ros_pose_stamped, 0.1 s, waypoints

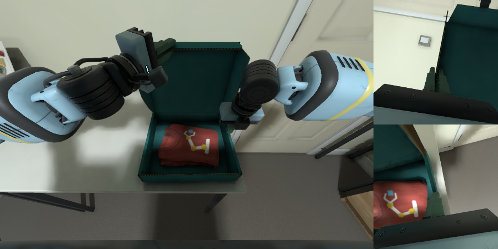R 512 -154 75, 17 0 -98, 0 -100 0, 0. L 585 41 317, 82 -56 10, 12 0 -99, 7. Base. Head 0 49. Camera 231 0 422, 66 0 -75, 0 -100 0
right_pose: {position: {x: 0.5120, y: -0.1538, z: 0.0748}, orientation: {x: -0.996, y: 0.001, z: -0.087, w: 0.000}}
right_gripper: {position: 0.0000}
left_pose: {position: {x: 0.5848, y: 0.0415, z: 0.3170}, orientation: {x: -0.294, y: 0.604, z: -0.641, w: 0.371}}
left_gripper: {position: 0.0067}
base: {forward: 0.0000, left: 0.0000, turn_left: 0.000}
head: {pan: 0.000, tilt: 0.850}

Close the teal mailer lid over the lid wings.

right_pose: {position: {x: 0.5118, y: -0.1550, z: 0.0715}, orientation: {x: -0.996, y: 0.001, z: -0.087, w: -0.003}}
left_pose: {position: {x: 0.5857, y: 0.0425, z: 0.3243}, orientation: {x: -0.335, y: 0.627, z: -0.621, w: 0.330}}
left_gripper: {position: 0.0137}
base: {forward: 0.0004, left: 0.0002, turn_left: 0.000}
head: {pan: -0.011, tilt: 0.850}
